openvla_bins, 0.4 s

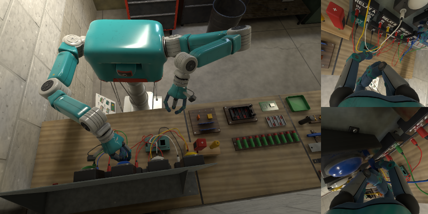R -143 212 668, 42 78 46, 4 -52 85, 0, tips 0 22 80, 10 0 122, 0 -7 98, -11 0 123. L 55 16 727, -19 86 48, -24 44 -87, 0, tips 0 -22 80, 15 0 123, 0 7 98, -15 0 123. Base. Camera 1860, 1 -42 -91

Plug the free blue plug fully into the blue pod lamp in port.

128 130 127 126 117 134 0 128 128 128 128 128 128 128 128 128 128 128 128 128 128 128 128 128 128 0 128 128 128 128 128 128 128 128 128 128 128 128 128 128 128
